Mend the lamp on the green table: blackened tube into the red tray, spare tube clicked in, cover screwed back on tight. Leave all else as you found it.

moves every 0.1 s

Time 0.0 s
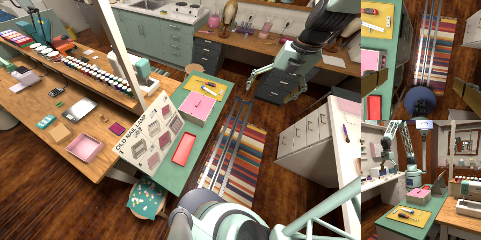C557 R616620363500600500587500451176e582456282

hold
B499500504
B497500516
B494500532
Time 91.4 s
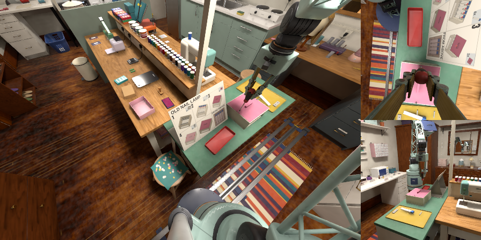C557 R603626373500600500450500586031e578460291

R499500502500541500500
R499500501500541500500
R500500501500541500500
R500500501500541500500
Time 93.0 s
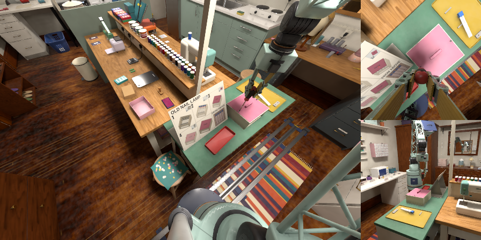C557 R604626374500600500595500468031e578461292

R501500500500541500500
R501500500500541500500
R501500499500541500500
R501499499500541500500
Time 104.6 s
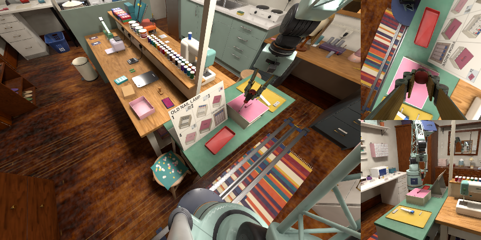C557 R603627372500600499417500556030e579461292

R501502501501484500500
hold
hold
R499501500501501499500
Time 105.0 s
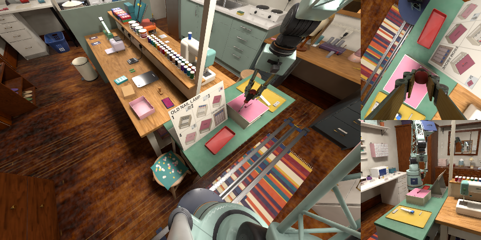C557 R603627373499600499413500550030e579461292

R499499500501506499500
R500496500501514500500
R500495501500526500500
R499497501500536500500
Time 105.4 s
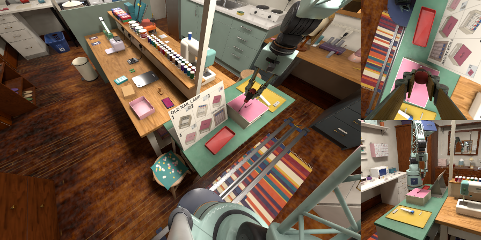C557 R603626373500600500430500572030e578460291

R498500501500541500500
R499500501500541500500
R500500501500541500500
R500500501500541500500
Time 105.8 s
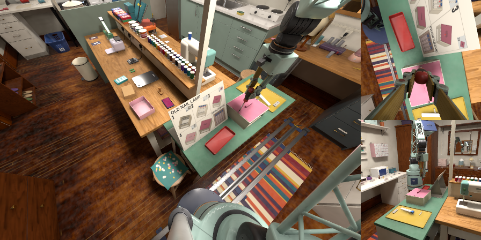C557 R603626373500600500484500599030e578460291

R500500501500541500500
R499499501500541500500
R500500502500541500500
R500500501500541500500
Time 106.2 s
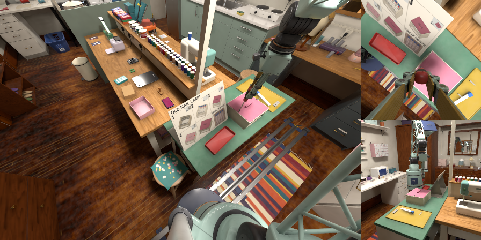C557 R603626374500600500542500591030e578460291

R501500501500541500500
R501500501500541500500
R501500501500541500500
R500500501500541500500
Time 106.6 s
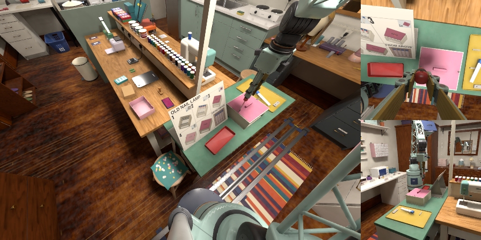C557 R603626374500600500586500550030e578460292

R500499500500542500500
R501499500500542500500
R502500500500541500500
R501500501500541500500
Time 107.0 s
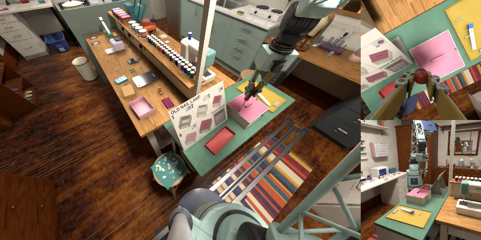C557 R604626374500600500600500492030e578461292

R501500500500541500500
R501500500500541500500
R501500500500541500500
R501500500500541500500
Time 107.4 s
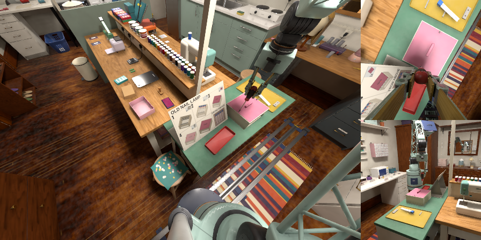C557 R604626374500600500577500436030e578461292

R501499499500541500500
R501499499500541500500
R501500499500541500500
R501500499500541500500
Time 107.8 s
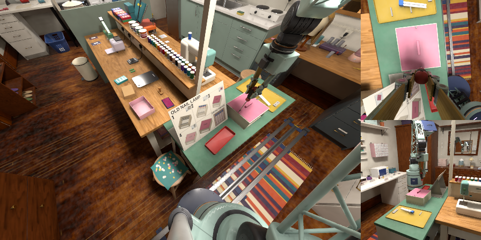C557 R604626374500600500527500404030e579461292

R500500499500541500500
R500500499500541500500
R500500499500541500500
R500500498500541500500
